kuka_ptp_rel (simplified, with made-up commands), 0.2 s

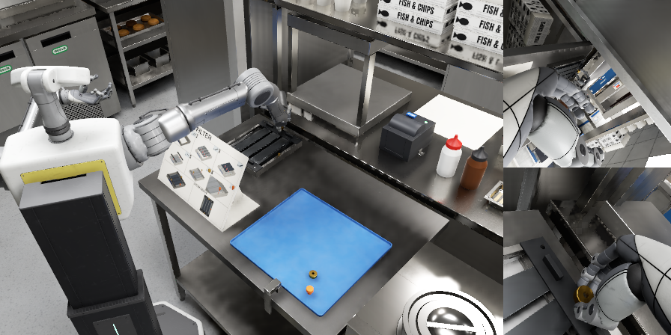R joints 66 85 -129 68 29 1 112, 562 -780 924, 0 1 -100, 84 -54 -1, 19, tips 16 33 134, 26 68 135, 7 69 135, -11 46 60. L joints 47 17 -13 80 111 -69 119, 700 -58 1210, -7 -78 63, 2 63 78, 50, tips 13 -17 134, 26 -84 135, 7 -84 135, -11 -44 71. Torso joints 823. Base. Camera -1048 -312 2113, 75 -15 -65, -23 -97 -5

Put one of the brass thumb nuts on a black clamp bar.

R: PTP_REL {A1 2.97, A2 -1.12, A3 2.24, A4 6.89, A5 18.88, A6 -20.84, A7 -1.24}
R: GRIP(4.1)
R: SET_thumb({thumb_x 0.0, thumb_y 2.2, thumb_z -1.1})
R: SET_index({index_x -0.2, index_y -1.6, index_z -0.9})
R: SET_middle({middle_x -0.1, middle_y -1.3, middle_z -0.8})
L: PTP_REL {A1 -0.10, A2 0.01, A3 -0.06, A4 0.26, A5 -0.07, A6 0.10, A7 0.10}
